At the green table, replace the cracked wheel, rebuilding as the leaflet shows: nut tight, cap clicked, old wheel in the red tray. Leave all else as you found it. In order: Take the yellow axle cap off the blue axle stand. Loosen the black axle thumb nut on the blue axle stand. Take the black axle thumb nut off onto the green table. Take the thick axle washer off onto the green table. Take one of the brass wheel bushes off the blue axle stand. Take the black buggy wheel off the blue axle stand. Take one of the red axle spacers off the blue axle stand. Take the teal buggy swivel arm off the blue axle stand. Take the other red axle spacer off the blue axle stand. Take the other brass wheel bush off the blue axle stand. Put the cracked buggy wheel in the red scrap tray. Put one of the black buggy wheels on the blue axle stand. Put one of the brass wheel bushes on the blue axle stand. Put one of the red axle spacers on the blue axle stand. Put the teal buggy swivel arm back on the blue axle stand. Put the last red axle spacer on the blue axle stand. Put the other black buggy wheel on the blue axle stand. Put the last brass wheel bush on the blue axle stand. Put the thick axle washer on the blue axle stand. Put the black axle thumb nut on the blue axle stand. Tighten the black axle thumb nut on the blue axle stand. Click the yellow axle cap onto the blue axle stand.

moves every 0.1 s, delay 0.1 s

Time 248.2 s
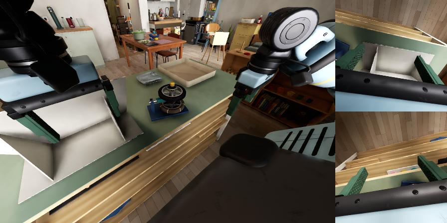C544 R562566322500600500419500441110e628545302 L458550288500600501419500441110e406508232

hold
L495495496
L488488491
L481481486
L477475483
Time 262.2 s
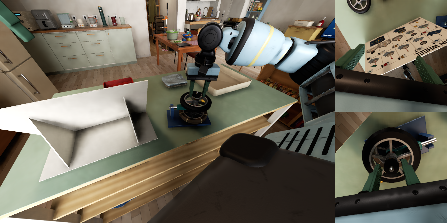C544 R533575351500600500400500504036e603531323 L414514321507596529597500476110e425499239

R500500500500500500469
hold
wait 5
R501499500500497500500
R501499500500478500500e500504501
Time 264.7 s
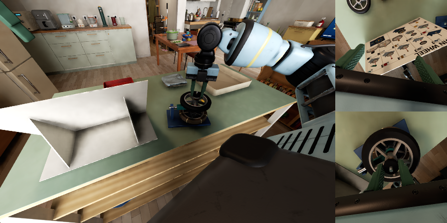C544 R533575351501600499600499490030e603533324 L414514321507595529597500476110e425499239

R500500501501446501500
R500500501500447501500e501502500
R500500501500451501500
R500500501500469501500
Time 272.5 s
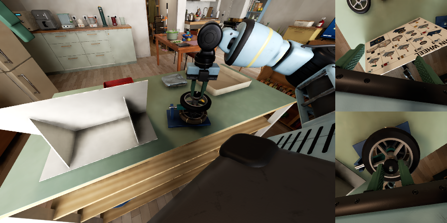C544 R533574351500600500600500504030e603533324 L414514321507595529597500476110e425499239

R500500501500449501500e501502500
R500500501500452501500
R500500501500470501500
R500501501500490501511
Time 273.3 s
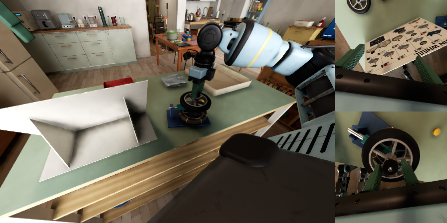C544 R533575351500600500563500578041e603534324 L414514321507596529597500476110e424499239

R500499500500522500500
R500500500500541500500e501502500
R500501500500549500500
R500501500499551500500
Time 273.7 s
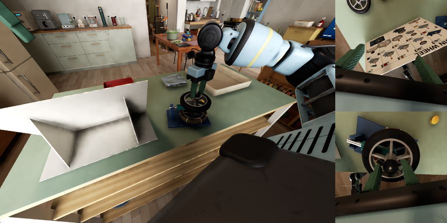C544 R533574351500600500585500553041e603534324 L414514321507596529597500476110e424499239

R500500500499552500500
R500499500500551499500e500500500
R500499500500551499500
R500500500500552500500
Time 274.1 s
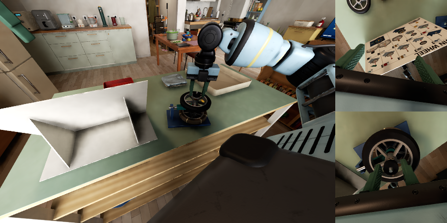C544 R533574351500600500598500478041e603533324 L414514321507595529597500476110e424499239

R500500500500551500500
R500500500499551500500e501501500
R499500500499551500500
R500501500500551499500
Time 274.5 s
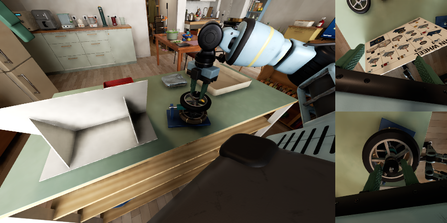C544 R533574351500600500554500416041e603533324 L414514321507596529597500476110e424499239

R500500500500551499500
R500500500500551500500e500501500
R500500500500552500500
R500500500499551500500
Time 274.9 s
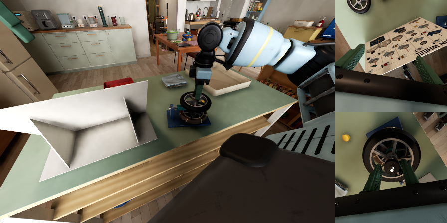C544 R533574351500600500478500402041e603532324 L414514321507595529597500476110e424499239

R500499500499551500500
R500500500500551500500e501502500
R500500500500551500500
R500501500499552500500
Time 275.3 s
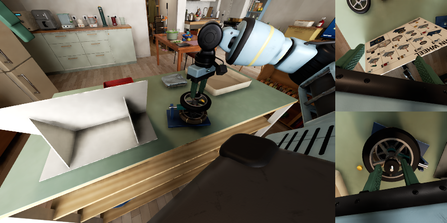C544 R533574351500600500416500446041e603532323 L414514321507596529597500476110e425499239

R500500500500551500500
R500500500500552499500
R500499500499551500500e499502501
R500499500499552500500
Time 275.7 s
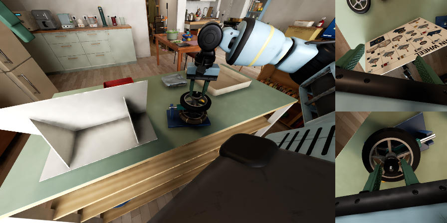C544 R533574351500600500402500522041e603530323 L414514321507596529597500476110e424499239

R501501500500551500500
R500500500500550500500
R500500499500551500500
R499500500500548500500e498500501
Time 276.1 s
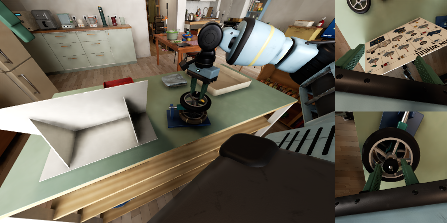C544 R533574351500600500446500584041e603530323 L414514321507596529597500476110e424499239

R500500500500530500500
hold
R500500500500501500500
R500500500500500500460
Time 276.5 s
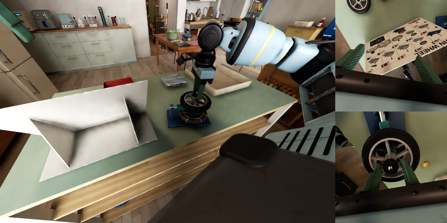C544 R533574351500600500490500599041e603530323 L414514321507596529597500476110e424499239

R500500500500500500460
R500500500500500500467
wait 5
R500499501
R500499501500496500500
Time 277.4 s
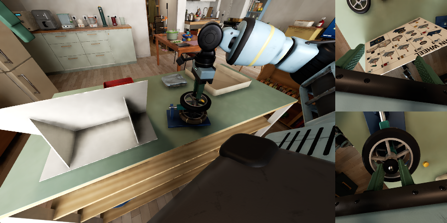C544 R533574351500600500490500599030e603530323 L414514321507596529597500476110e424499239

R500499501500478500500
R500499501500459500500
R500499501500450500500
R500499500500448500500e500504501
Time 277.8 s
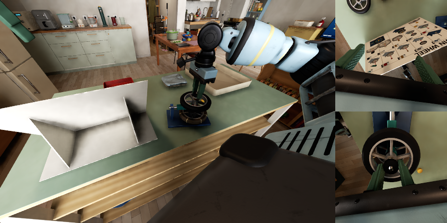C544 R533574351500600500459500591030e603530323 L414514321507596529597500476110e424499239

R500499500500447500500
R500499500500448500500
R500499500501449501500
R500499500501449501500
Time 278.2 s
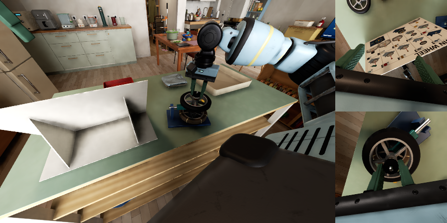C544 R533574351500600500406501535030e603531323 L414514321507596529597500476110e425499239

R500499500500448501500e499503501
R500499500500448501500
R501499500500448501500
R501499500500449501500
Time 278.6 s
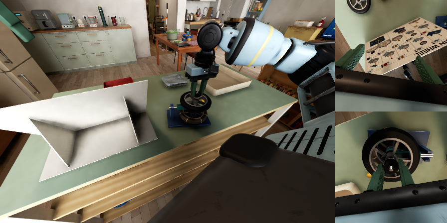C544 R532574351500600500409500458030e603531323 L414514321507596529597500476110e425499239

R501499500500448501500e501502500
R501499500500449501500
R501499500500449500500
R501499500500449500500e499503501
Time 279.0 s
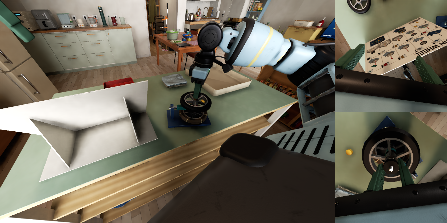C544 R532574351500600500466500406030e603532324 L414514321507595529597500476110e424499239

R501499501500448500500
R501500501500449500500
R501500501500449501500
R501500501500449501500
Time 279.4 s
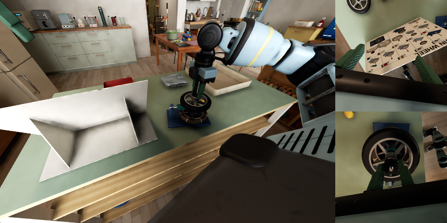C544 R532574351500600500543500410030e603532324 L414514321507595529597500476110e425499239

R501500501501448500500e501502500
R501500501501448500500
R501500501501448501500
R501500501501449501500e501503500
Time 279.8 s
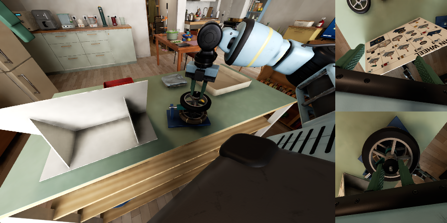C544 R532574351500600499594499466030e603533324 L414514321507595529597500476110e424499239

R501500502501448501500
R500500502500448501500
R500500502500449501500
R500500501500452502500e501504500
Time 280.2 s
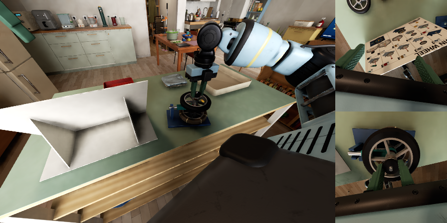C544 R533574351501600500590499543030e602533324 L414514321507595529597500476110e424499239

R500500501500471501500
R500500501500490501511
hold
hold
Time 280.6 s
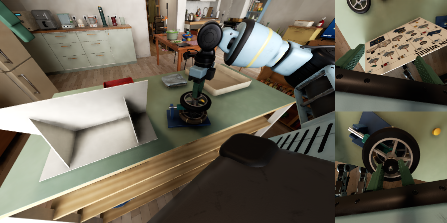C544 R533574351501600500562500579039e603534324 L414514321507596529597500476110e425499239

hold
R500500500500504500500
R500500500500522500500
R500500500500541500500
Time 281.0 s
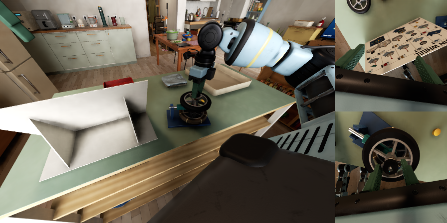C544 R533574351500600500564500577041e603534324 L414514321507596529597500476110e425499239

R500500500500550500500
R500500500499552500500e500500500
R500500500499552499500
R500500500500552499500
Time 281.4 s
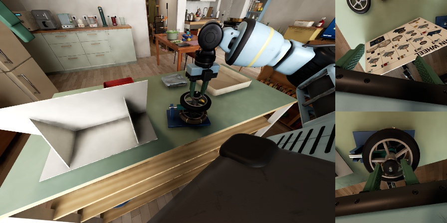C544 R533574351499600500598501519041e603533324 L414514321507596529597500476110e425499239

R500500500500551500500e500500500
R500500500500551500500
R500500500499552500500
R500500500499551500500e500500500
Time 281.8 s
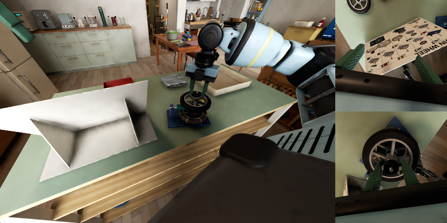C544 R533574351500600500582500443041e603533324 L414514321507595529597500476110e424499239

R500500500500551499500
R500500500500552499500
R500500500500552500500
R500500500499551500500e500500500
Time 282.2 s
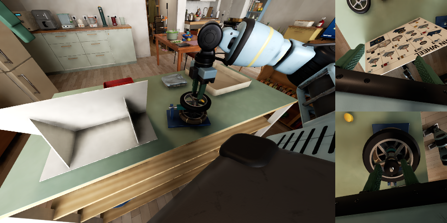C544 R533574351500600500518500402041e603532324 L414514321507596529597500476110e424499239

R500500500499551500500
R500500500500551500500
R500499500500551500500e501502500
R500500500499551500500
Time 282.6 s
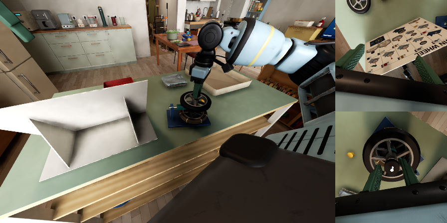C544 R533574351500600500443500418041e603531323 L414514321507596529597500476110e425499239

R500501500499551499500
R500500500500551499500
R500500500500551500500
R500500500500552500500e500500500
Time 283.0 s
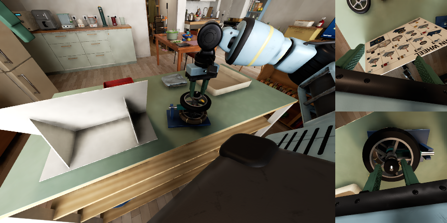C544 R533574351501600500402501482041e603531323 L414514321507596529597500476110e424499239

R500500500499551500500
R500500500499551500500
R500500500500551500500e500500500
R500500500500551500500
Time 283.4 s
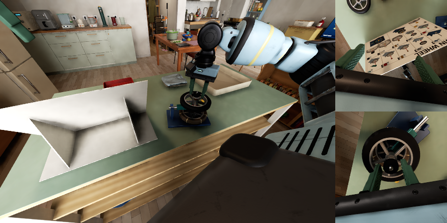C544 R533574351500600499418500557041e603530323 L414514321507596529597500476110e424499239

R500500500500551500500
R500500500500548499500
R500500500500529500500e498501501
R500500500500510500500
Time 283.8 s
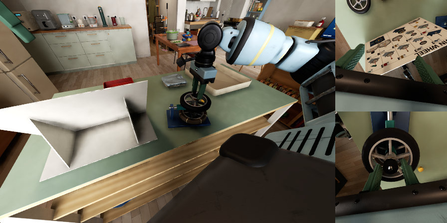C544 R533574351500600500480500598041e603530323 L414514321507596529597500476110e424499239

hold
R500499500500500500460
hold
hold
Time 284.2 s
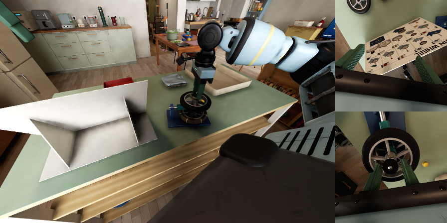C544 R533574351500600500489500599036e603530323 L414514321507596529597500476110e425499239

hold
hold
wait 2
R500499501500496500500
R500499501500478500500
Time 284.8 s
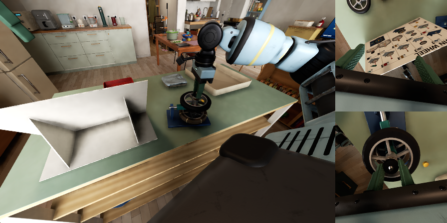C544 R533574351500600500489500599030e603530323 L414514321507596529597500476110e425499239

R500499501501459501500
R500499501501450501500
R500499500501449500500e499502501
R500499500501448500500
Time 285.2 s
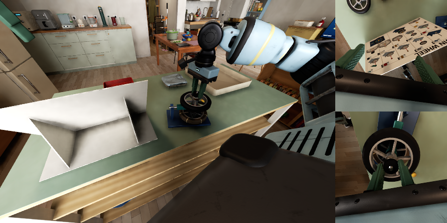C544 R533574351500600500441500581030e603530323 L414514321507596529597500476110e425499239

R500499500500448501500
R500499500500449501500e499503501
R500499500500449501500
R500499500500449501500
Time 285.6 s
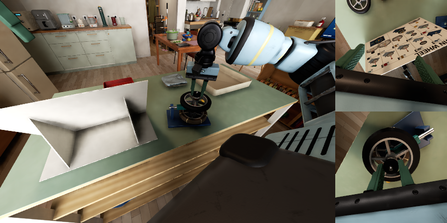C544 R533574351501600500401501515030e603531323 L414514321507596529597500476110e425499239

R500499500500448501500
R501499500500448501500
R501500500500448501500e502505500
R501500500500449501500
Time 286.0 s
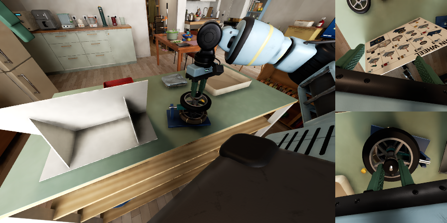C544 R532574351501600500419501441030e603531323 L414514321507596529597500476110e425499239

R501500500500449501500
R501500500500448501500
R501500500500449500500
R501500501500449500500e499502501
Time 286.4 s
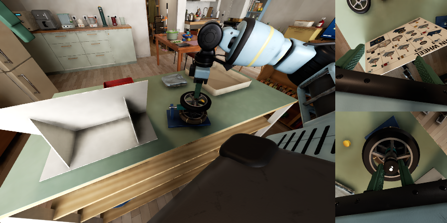C544 R532574351500600500485500401030e603532324 L414514321507595529597500476110e425499239

R501500501500448500500
R502500501500449500500
R501500501500449500500e501502500
R501500501501449500500
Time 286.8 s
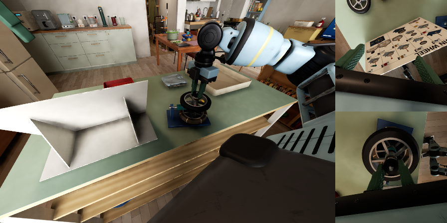C544 R532574351500600500559500420030e603532324 L414514321507595529597500476110e424499239

R501500501501448501500
R501500502500448501500e499503501
R501500502501449501500
R501500502501449501500
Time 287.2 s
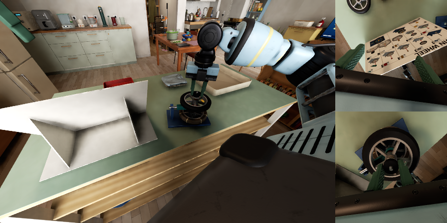C544 R532574351500600499599499485030e602533324 L414514321507595529597500476110e424499239

R500500502501449501500
R500500502500449501500e501502500
R500500502500452501500
R500500501500471501500
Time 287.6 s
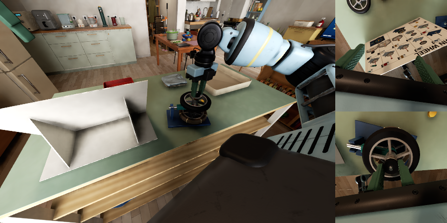C544 R533574351501600500581500559030e602533324 L414514321507595529597500476110e424499239

R500500501500490501511
hold
R500500501500500501500
hold
